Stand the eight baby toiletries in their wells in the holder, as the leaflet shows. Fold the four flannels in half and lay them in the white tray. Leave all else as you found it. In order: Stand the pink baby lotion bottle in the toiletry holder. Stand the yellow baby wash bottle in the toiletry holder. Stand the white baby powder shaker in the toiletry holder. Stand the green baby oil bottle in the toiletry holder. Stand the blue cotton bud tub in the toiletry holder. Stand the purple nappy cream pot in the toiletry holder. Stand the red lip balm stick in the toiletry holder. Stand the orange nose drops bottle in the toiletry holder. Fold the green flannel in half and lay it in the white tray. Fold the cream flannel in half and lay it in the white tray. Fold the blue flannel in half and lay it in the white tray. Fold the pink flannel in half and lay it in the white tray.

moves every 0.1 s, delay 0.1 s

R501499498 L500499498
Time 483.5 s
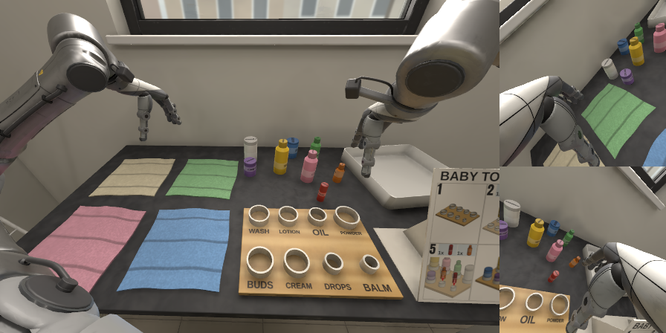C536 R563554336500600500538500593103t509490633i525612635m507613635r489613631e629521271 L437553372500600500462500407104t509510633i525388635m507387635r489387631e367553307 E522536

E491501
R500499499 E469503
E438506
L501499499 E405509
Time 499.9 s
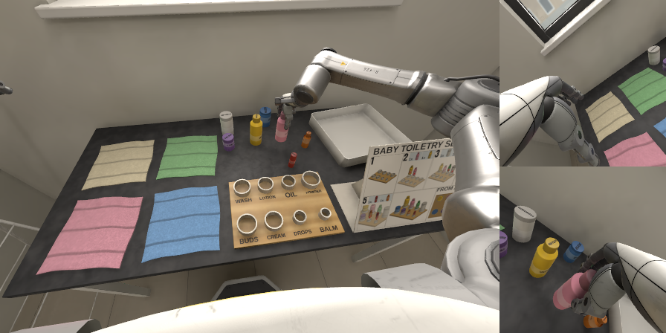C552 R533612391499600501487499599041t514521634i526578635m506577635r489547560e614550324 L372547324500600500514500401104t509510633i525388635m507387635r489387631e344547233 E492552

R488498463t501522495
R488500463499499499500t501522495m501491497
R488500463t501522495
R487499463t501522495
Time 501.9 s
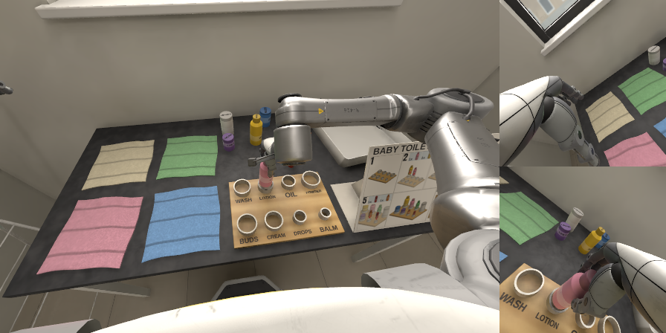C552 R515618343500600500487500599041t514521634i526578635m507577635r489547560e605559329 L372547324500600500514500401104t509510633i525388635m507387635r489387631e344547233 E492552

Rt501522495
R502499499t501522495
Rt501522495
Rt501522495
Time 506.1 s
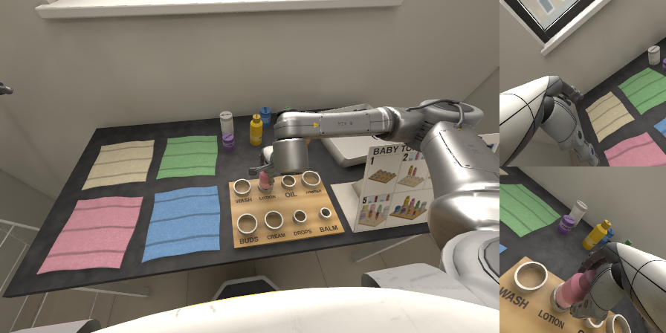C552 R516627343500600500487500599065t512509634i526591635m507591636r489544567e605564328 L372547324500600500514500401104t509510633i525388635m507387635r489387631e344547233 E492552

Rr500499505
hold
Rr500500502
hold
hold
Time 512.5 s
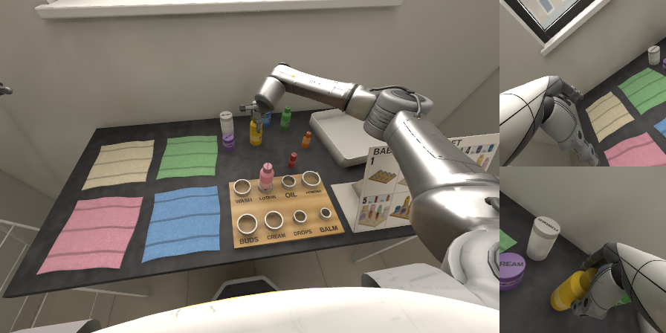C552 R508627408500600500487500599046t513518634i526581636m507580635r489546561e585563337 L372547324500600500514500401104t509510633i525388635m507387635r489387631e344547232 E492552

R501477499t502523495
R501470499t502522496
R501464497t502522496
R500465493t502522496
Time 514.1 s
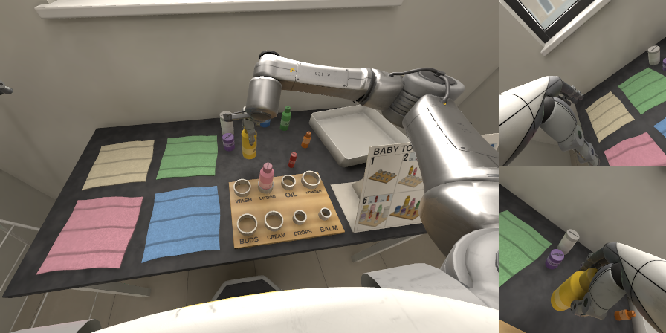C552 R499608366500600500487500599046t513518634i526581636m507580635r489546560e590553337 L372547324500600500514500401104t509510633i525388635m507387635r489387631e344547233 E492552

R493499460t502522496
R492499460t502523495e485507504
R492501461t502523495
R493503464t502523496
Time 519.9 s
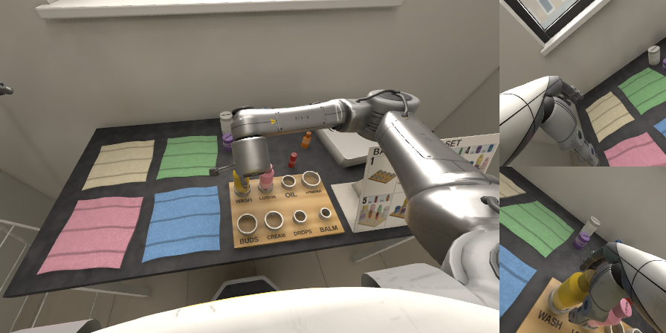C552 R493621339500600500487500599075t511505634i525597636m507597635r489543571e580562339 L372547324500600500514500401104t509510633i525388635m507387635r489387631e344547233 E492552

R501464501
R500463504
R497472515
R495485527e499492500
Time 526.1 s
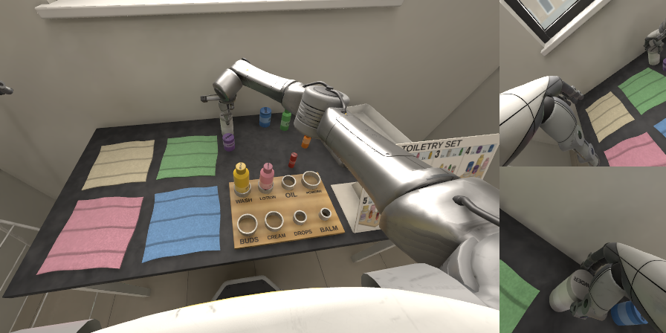C552 R474629423500600500486500599050t513516634i526583635m507582635r489547560e542563340 L373547324500600500514500401104t509510633i525388635m507387635r489387631e345547232 E492552

Rt501522496
R502495499t501522496
R502490498t501522496
R501482498t501522496
R501474498t501522496i498488498
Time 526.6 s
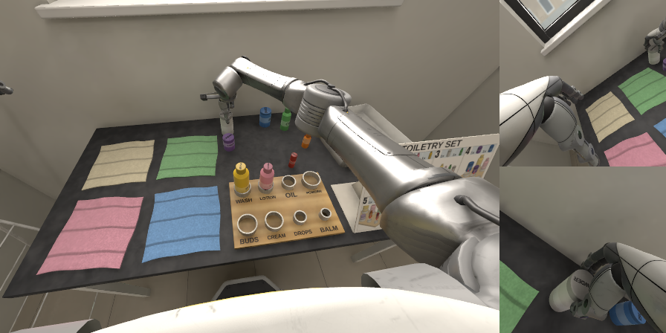C552 R474625422500600500487500599050t513516634i526583635m507582635r489547560e544561340 L373547324500600500514500401104t509510633i525388635m507387635r489387631e345547232 E492552

R501468499t501522496
R502463499t501522496
R503463497t501522496
R505465495500501500500t501522496
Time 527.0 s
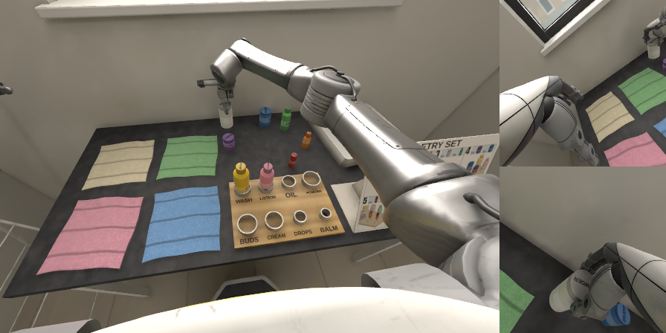C552 R474609422500600500487500599050t513516634i525583635m507582635r489547560e546553342 L373547324500600500514500401104t509510633i525388635m507387635r489387631e345547232 E492552

R512474490t501522496
R520485482500502500500t501522496e527498502
R528494477499503500500t501522496
R531498475499503500500t501522496
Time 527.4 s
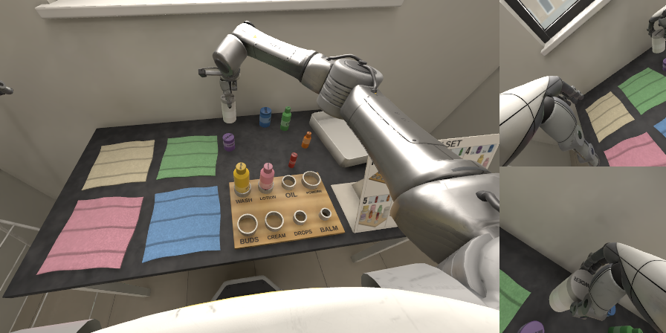C552 R481603416500600501490499599050t513516634i525583635m507582635r489547560e559551343 L373547324500600500514500401104t509510633i525388635m507387635r489387631e345547232 E492552

R531500474499503500500t501522496
R530499474499503500500t501522496
R530499474499503500500t501522496
R530500474499503500500t501522496
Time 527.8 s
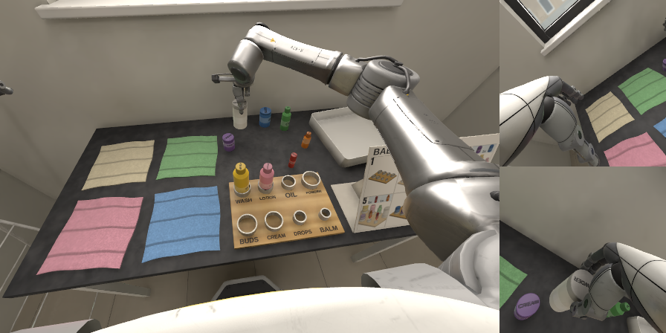C552 R496603404500600501495499600050t513516634i525583635m507582635r489547560e576550341 L372548324500600500514500401104t509510633i525388635m507387635r489387631e344547232 E492552

R531500474499503499500t501522496
R531500474499503499500t500522496
R531499474499503500500t500522496e530504490
R530500474498503500500t500522496e530504489
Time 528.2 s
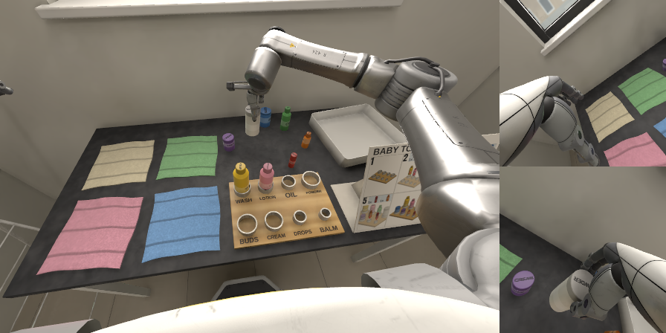C552 R507603394500600501499499600050t513516634i525583635m507582635r489547560e590550337 L372547324500600500514500401104t509510633i525388635m507387635r489387631e344547233 E492552

R531500474498503500500t500522496
R531500474499503499500t500522496
R531500474499503499500t500522496
R530500474499503500500t500522496
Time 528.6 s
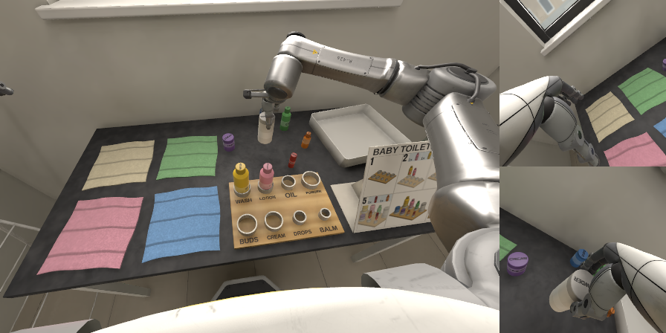C552 R519603383500600501503499600050t513516634i525583635m507582635r489547560e603549331 L372548324500600500514500401104t509510633i525388635m507387635r489387631e344547233 E492552

R530500474499503500500t500522496
R531500474499503500500t500522496
R531500474499504500500t500522496
R530499474499504500500t500522496
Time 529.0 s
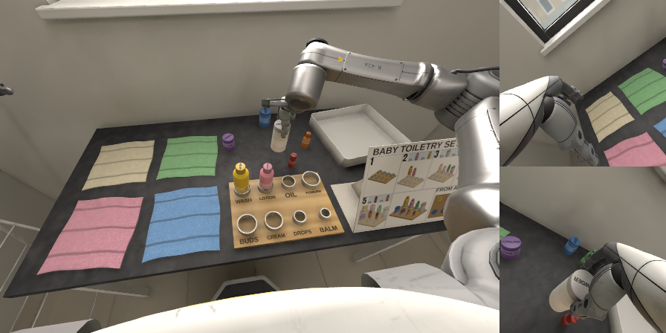C552 R532604372500600501508499600050t513516634i525583635m507582635r489547560e615547323 L372548324500600500514500401104t509510633i525388635m507387635r489387631e344547233 E492552

R530499474499503499500t500522496
R530500474500503499500t500522496
R530500474500503500500t500522496
R531500474499503500500t500522496
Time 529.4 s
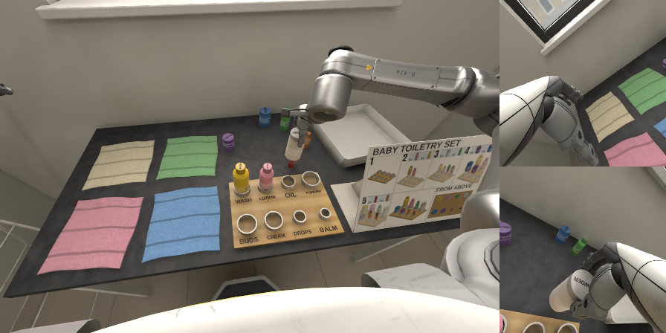C552 R546604360500600501513499599050t513516634i525583635m507582635r489547560e626543314 L372548324500600500514500401104t509510633i525388635m507387635r489387631e344547233 E492552

R531500474499503500500t500522496
R529500475499503500500t500522496
R525504478499503500500t500522496
R519513483t500522496
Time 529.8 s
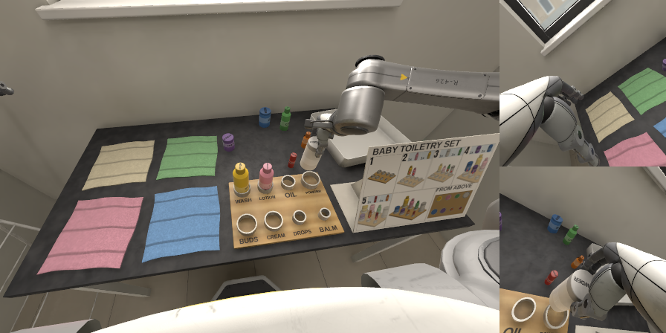C552 R557604351500600500517500598050t513516634i525583635m507582635r489547560e636539302 L372548324500600500514500401104t509510633i525388635m507387635r489387631e344547233 E492552

R512520490500501500500t499522496
R506522495t499522496
R502519498t499522496
R500514499t499522496
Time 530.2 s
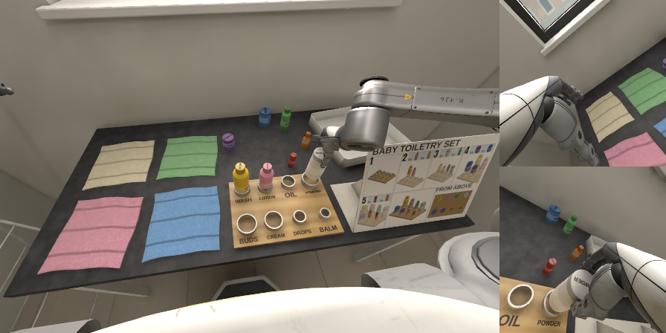C552 R560614349500600500518500598050t513516634i525583635m507582635r489547560e637542299 L372548325500600500514500401104t509510633i525388635m507387635r489387631e344547233 E492552

R500507499t499522496
R501502499t499522496
Rt499522496
Rt499522496
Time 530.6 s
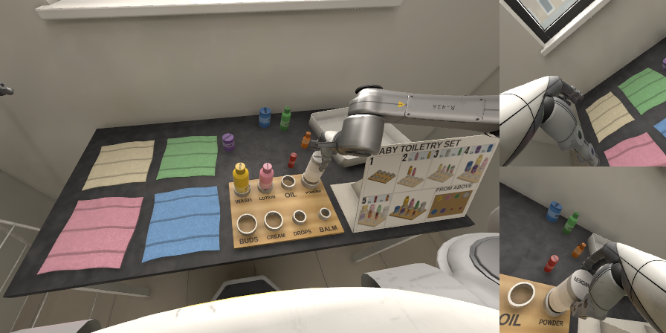C552 R560616349500600500518500598050t513516634i525583635m507582635r489547560e637544299 L372548325500600500514500401104t509510633i525388635m507387635r489387631e344547233 E492552

Rt499522496
Rt499522496
R500499499t499522496
Rt499522496
R500499499t499522496
Rt499522496
Rt499522496
Rt499522496
Rt499522496
R501501499t499522496
R501502499t499522496
R501503500t499522496
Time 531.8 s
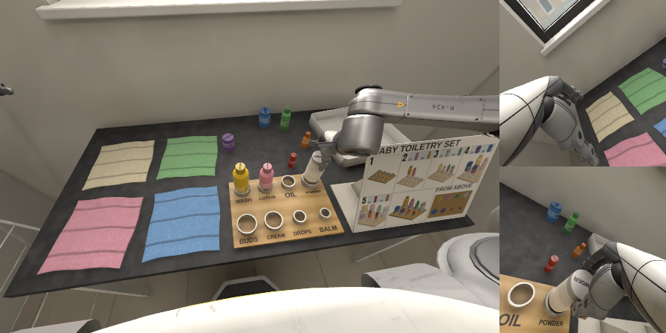C552 R560617349500600500518500598050t513516634i525583635m507582635r489547560e637544300 L372548325500600500514500401104t509510633i525388635m507387635r489387631e344547233 E492552

R501504500t498522496
R500505499t498522496
R500504498t498522496
R501504498t498522496
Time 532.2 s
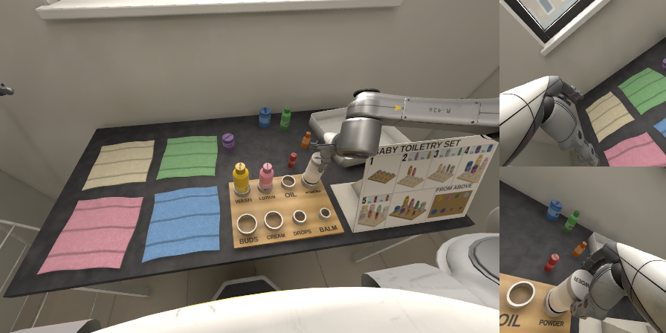C552 R560619349500600500518500598050t513516634i525583635m507582635r489547560e637546300 L372548325500600500514500401104t509510633i525388635m507387635r489387631e344547233 E492552

R501504499t498522496
R500505499t498522496
R500505499t498522496
R501504499t498522496
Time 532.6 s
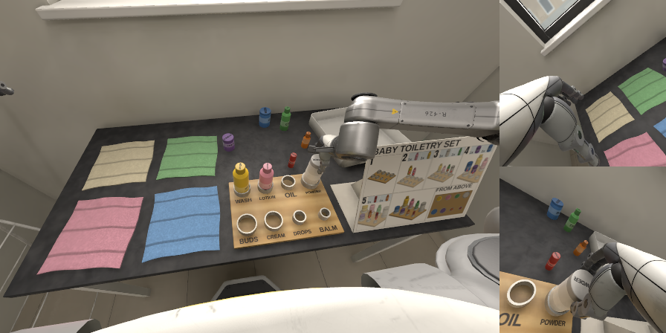C552 R560621349500600500518500598050t513516634i525583635m507582635r489547560e637547300 L372548325500600500514500401104t509510633i525388635m507387635r489387631e344547233 E492552

R501504499t498522496
R500504499t498522496
R500504499t498522496m501489497
R500505499t498522496
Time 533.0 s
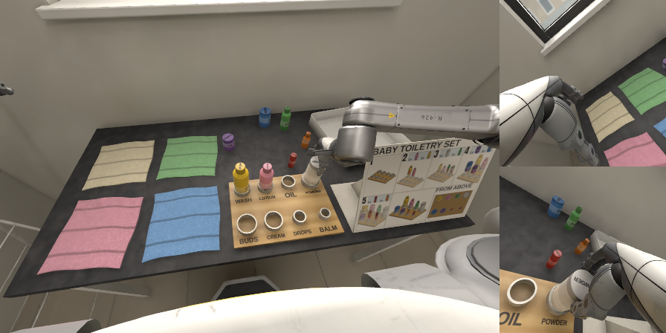C552 R560623349500600500518500598050t513516634i525583635m507582635r489547560e637548300 L372548325500600500514500401104t509510633i525388635m507387635r489387631e344547233 E492552

R501505499t498522496m500489497
R501504499t498522496
R500504499t498522496
R500504499t498522496
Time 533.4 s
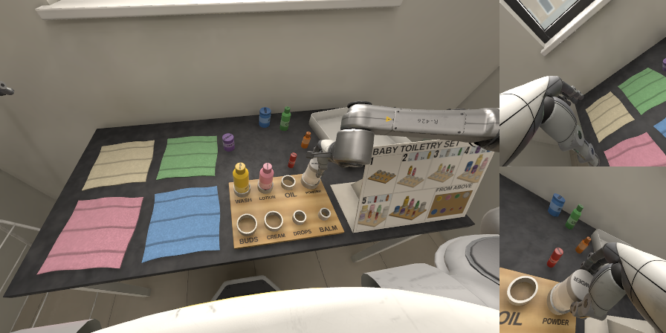C552 R560626349500600500518500598050t513515634i526582635m507582635r489547560e636550301 L372548325500600500514500401104t509510633i525388635m507387635r489387631e344547233 E492552

R500499499t498523496
R501499499t498523496
Rt498523496i499489498
Rt498523496
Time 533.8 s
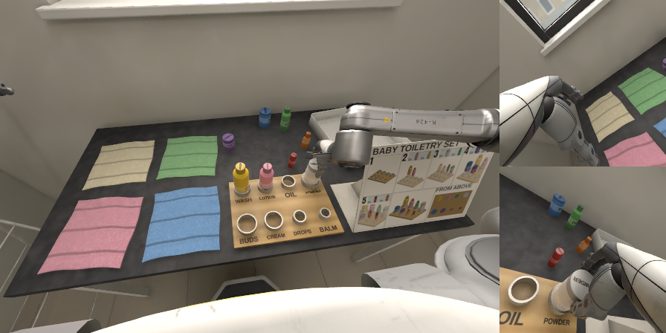C552 R560626349500600500518500598050t513515634i526582635m507582635r489547560e636550301 L372548325500600500514500401104t509510633i525388635m507387635r489387631e344547233 E492552

R501499499t498523496
Rt498523496
Rt498522496m500490497
R501500499t499510499i499495500m500495499
Rt500499500i500501500m500500501
Rm500501500
Ri500501500
Rt500499500m500501499
Ri500501500m500501500
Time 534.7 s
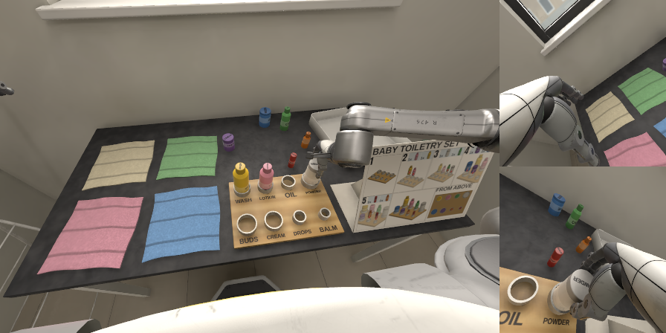C552 R560626349500600500518500598055t512513634i526585635m507584635r489547560e637550301 L372548325500600500514500401104t509510633i525388635m507387635r489387631e344547233 E492552

Rt499495500i500506500m500506500r500499501
Rt499493500i500509500m500510500r500498505
Rt499491500i500511500m500512500r500497507
Ri500509500m499509500r500498507
Rr500499505
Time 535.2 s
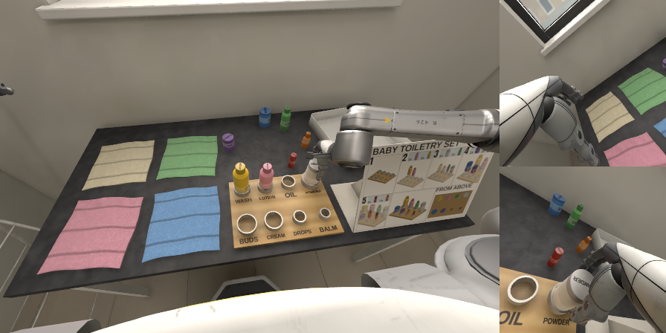C552 R560626349500600500518500598078t511503634i526598636m507597635r489544568e637550301 L372548325500600500514500401104t509510633i525388635m507387635r489387631e344547233 E492552

Rt500499500r500500504
Rm500501500
hold
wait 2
Re496491505
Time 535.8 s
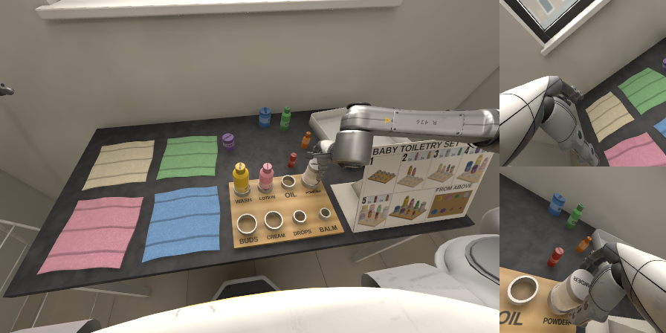C552 R560626349500600500518500598079t511503634i526599636m507599635r489544571e637550301 L372548325500600500514500401104t509510633i525388635m507387635r489387631e344547233 E492552

Re494484509
Re494482509
Re492480510
hold
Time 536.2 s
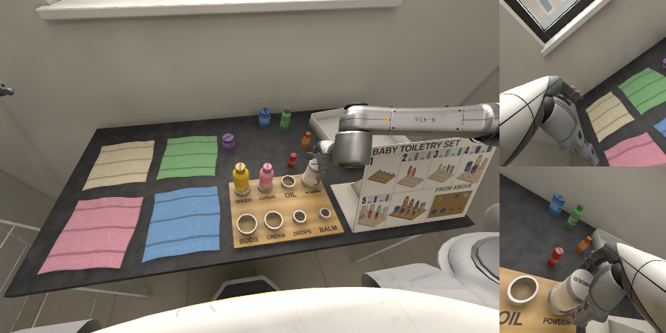C552 R560626349500600501518499598079t511503634i526599636m507599635r489544571e634542304 L372548325500600500514500401104t509510633i525388635m507387635r489387631e344547233 E492552

hold
hold
R501493499
R501486499
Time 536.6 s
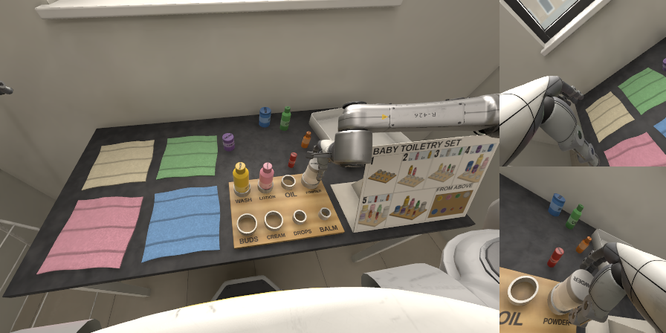C552 R560624349500600500518500598079t511503634i526599636m507599635r489544571e634540304 L372547325500600500514500401104t509510633i525388635m507387635r489387631e344547233 E492552

R500478499e500486498
R500471500e500481497
R500469504
R499471510t500501500i499499500m500499500
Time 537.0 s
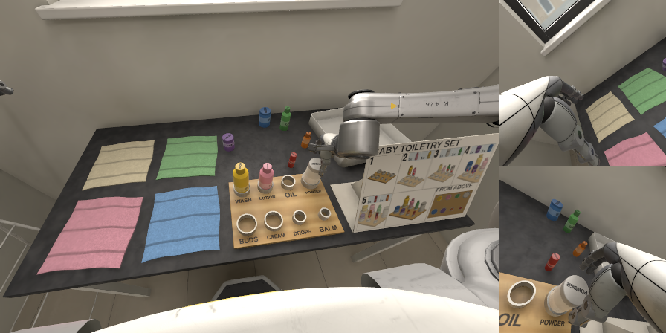C552 R560614350500600501518499598079t511503634i526599636m507599635r489544571e635534302 L372548325500600500514500401104t509510633i525388635m507387635r489387631e344547233 E492552

R496481522499499500500t500505500i499498500m500498500
R494492533t500502500i500499500
R493498538500499500500t500503500i500499500m500498500
R493499540501498500500t500499500i500499500m500499500
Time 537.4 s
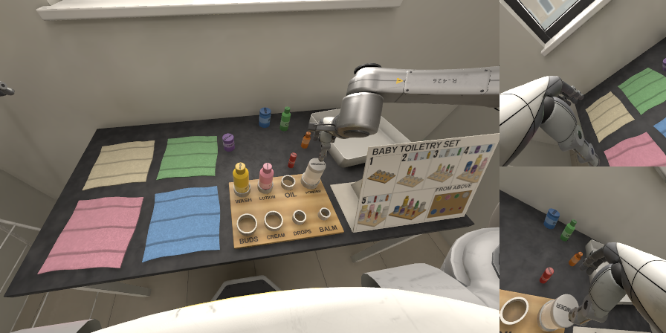C552 R558609361500600499517501598075t511506634i526597636m507597635r489544571e632533307 L372548325500600500514500401104t509510633i525388635m507387635r489387631e344547233 E492552

R493499540501498500500t500499500
R493499539t500501500i500499500m500499500
R493499539501499500500t500501500i500499500
R493500540501498500500t500502500i500499500m500499500
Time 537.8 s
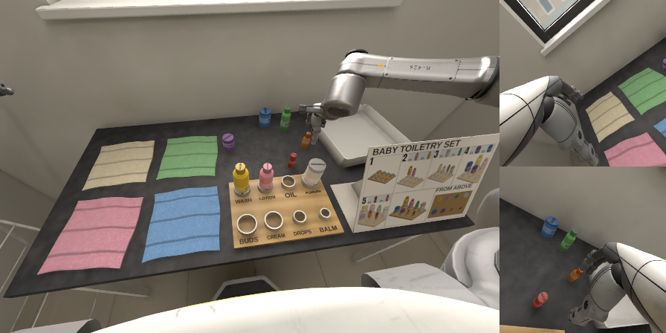C552 R555609378500600499515501599074t511506634i525596636m507596635r489544571e625536314 L372548324500600500514500401104t509510633i525388635m507387635r489387631e344547233 E492552

R493500541t500503500i500499500m500498500
R493499540501499500500t500501500i500499500
R493499540502498500500t500503500i500499500
R493499540t500501500i500499500
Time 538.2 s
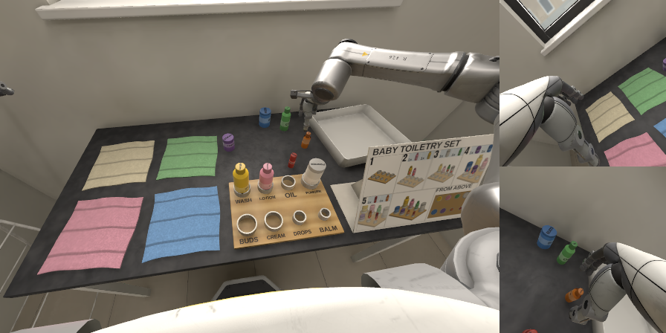C552 R551609398501600499512501599070t512508634i525595636m507594635r489544571e617539322 L372548324500600500514500401104t509510633i525388635m507387635r489387631e344547233 E492552

R493500540501499500500t500503500m500499500
R493500540501499500500t500501500i500499500
R493499540501498501500t500503500m500499500
R493499540t500500501i500499500m500499500
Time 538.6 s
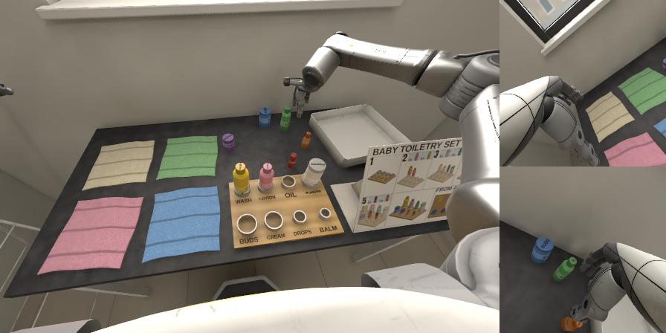C552 R548609414500600498510502599067t512510634i525594635m507593635r489544571e606543329 L372548324500600500514500401104t509510633i525388635m507387635r489387631e344547233 E492552

R494501538502499500500t500502500
R494505535502499499500t500499500i500498500m500499500
R496515525502499500500
R498527513
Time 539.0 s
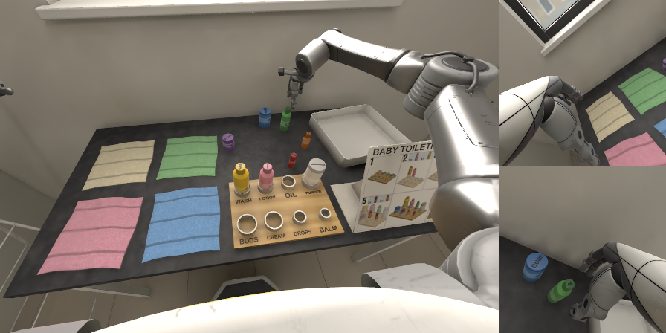C552 R545610430500600498508502600065t512511634i525593635m506592635r489544571e593548336 L372548324500600500514500401104t509510633i525388635m507387635r489387631e344547232 E492552

R501536504
R502540500
R502536499
R500529498
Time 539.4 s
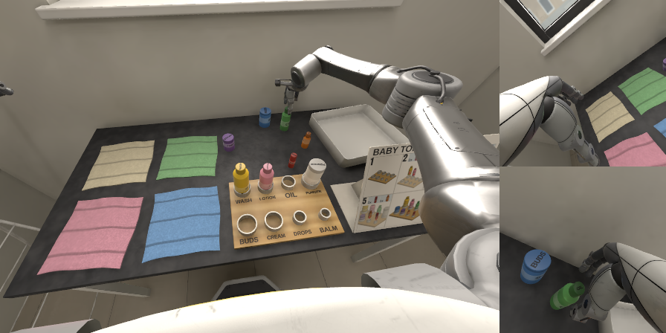C552 R545626433500600499508501600065t512510634i525592635m506592635r489544571e590556336 L372548324500600500514500401104t509510633i525388635m507387635r489387631e344547232 E492552

R501520498
R501512498
R501505499
R501501499
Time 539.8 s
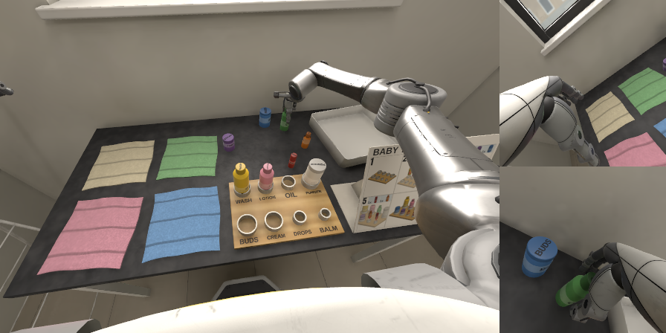C552 R545634432500600499508501600065t512510634i525592635m506592635r489544571e589559336 L372548324500600500514500401104t509510633i525388635m507387635r489387631e344547232 E492552

hold
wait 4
R502499498
hold
hold
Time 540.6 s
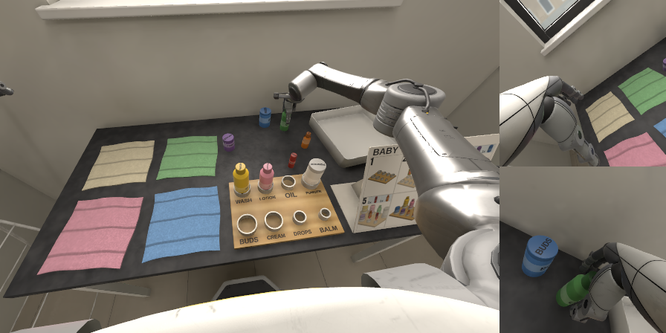C552 R545634432500600500508500600065t512510634i525592635m506592635r489544571e589559336 L372548324500600500514500401104t509510633i525388635m507387635r489387631e344547232 E492552

R500499499
Rt500501500i500499500m500498500
Rt501504500i500495500m500495500
hold
Rt501504500i500495500m500495500
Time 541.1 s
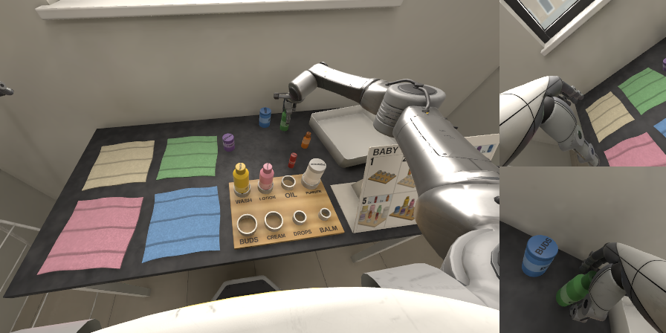C552 R545634432500600500508500600060t512512634i525589635m506589635r489544571e589559336 L372548324500600500514500401104t509510633i525388635m507387635r489387631e344547232 E492552

Rt501504500i500495500m500495500
Rt501504500i500495500m500495500
Rt501504500i500495500m500495500
Rt501504500i500495500m500495500
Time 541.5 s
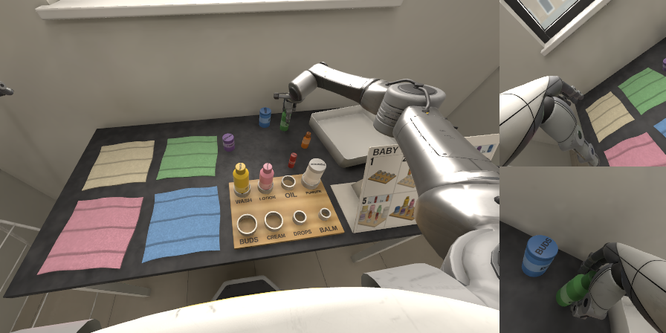C552 R545634432500600500508500600049t513517634i525583636m506583635r489544571e589559336 L372548324500600500514500401104t509510633i525388635m507387635r489387631e344547232 E492552

Rt501504500i500495500m500495500
Rt501504500i500495500m500495500
Rt501504500i500495500m500495500
Rt501504500i500495500m500495500
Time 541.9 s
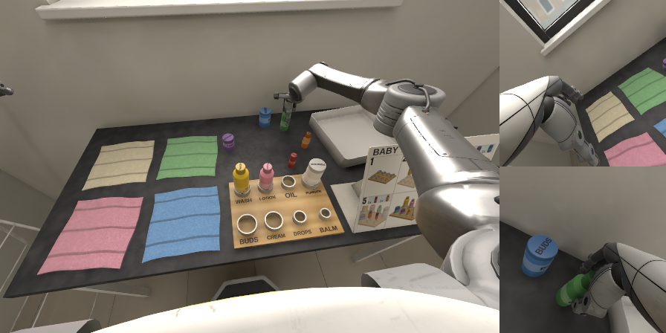C552 R545634433500600500508500600038t514522634i525576636m506576635r489544571e589559336 L372548324500600500514500401104t509510633i525388635m507387635r489387631e344547232 E492552

Rt500501500i500499500m501500500
Rt501509499i500496499m500497499r500500499
Rt501517496i499493498m500494497r500500497
Rt502522494i499489497m499490496
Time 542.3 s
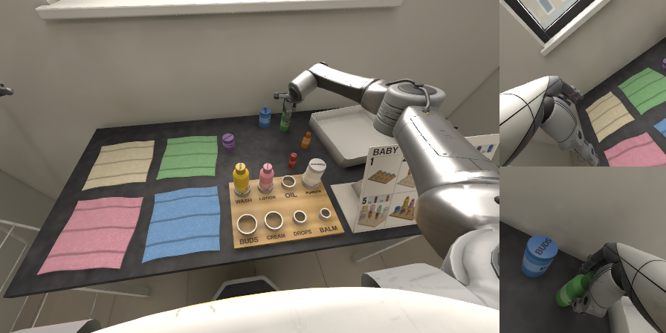C552 R545634433500600500508500600035t514524634i526575636m507575635r489544570e589559336 L372548324500600500514500401104t509510633i525388635m507387635r489387631e344547232 E492552

Rt501520495r500500497
Rt502521495i498487497m500489497r500500497
Rt501521495r500500497
Rt502521495r500500497
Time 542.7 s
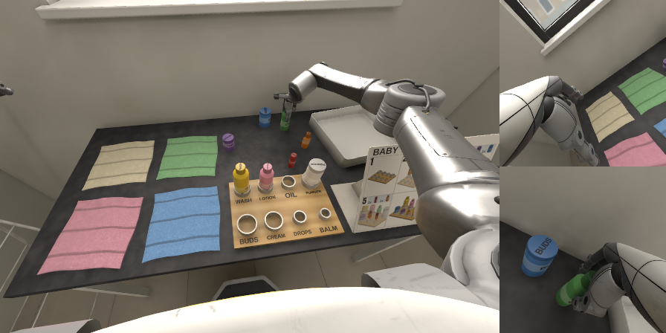C552 R545634432500600500508500600034t514524634i526575635m507574635r489544565e589559336 L372548324500600500514500401104t509510633i525388635m507387635r489387631e344547232 E492552

Rt502521495r500501497
Rt502521495r500501497
Rt502521495r500501497
R501498498t502521495
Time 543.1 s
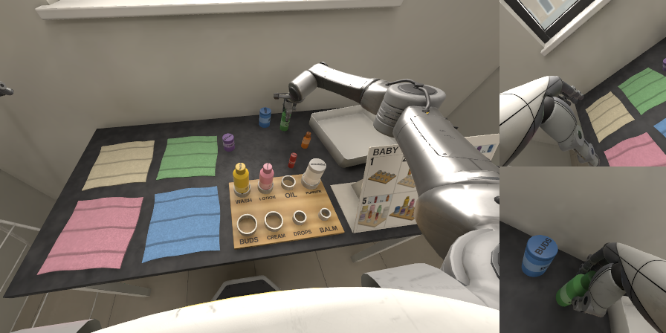C552 R545634432500600500508500600034t514524634i526575635m507574635r489545562e589559336 L372548324500600500514500401104t509510633i525388635m507387635r489387631e344547232 E492552

R501493498t502521495r500501498
R501486499t502522495
R500478499t502522495r500501499
R500471499t502522495
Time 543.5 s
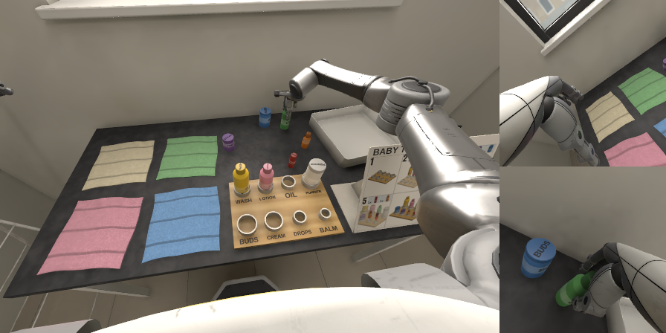C552 R545627432500600500508500600034t514524634i526575635m507574635r489546560e590557336 L372548324500600500514500401104t509510633i525388635m507387635r489387631e344547232 E492552

R501465499t502522495
R501462498t502522494
R501463496t502522494
R501467491t501522494
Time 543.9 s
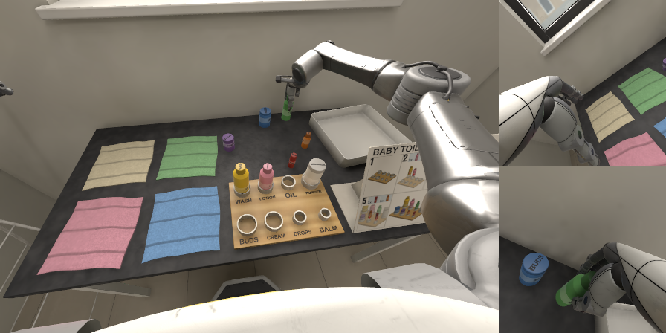C552 R545614432500600500508500600034t514524634i526575635m507574635r489546560e593548336 L372548324500600500514500401104t509510633i525388635m507387635r489387631e344547232 E492552

R499477481499499500500t501522495
R499487472499498500500t501522495
R499495465500498500500t501522495
R498498462500498500500t501522494
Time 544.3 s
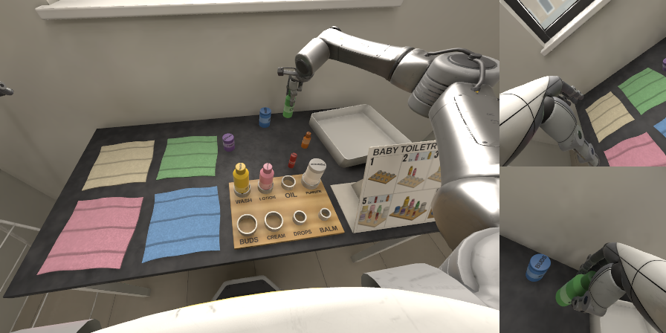C552 R544607421500600500506500600034t514524634i526575636m507574635r489546560e602543332 L372548324500600500514500401104t509510633i525388635m507387635r489387631e344547232 E492552

R498500460499498500500t501522494
R498500460499497500500t501522494
R497499460t501522494
R497499460499498500500t501522494
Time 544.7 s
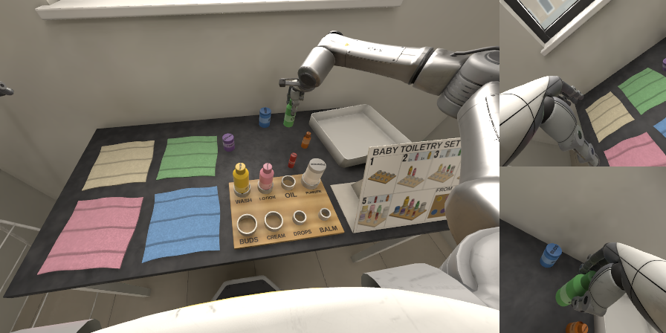C552 R542607402500600501503499600033t514524634i526575636m507574635r489546560e611540326 L372548324500600500514500401104t509510633i525388635m507387635r489387631e344547232 E492552

R498500460499498500500t501522494
R498500460499498500500t501522494
R497500460498498500500t501522494
R497500461499497500500t501522495
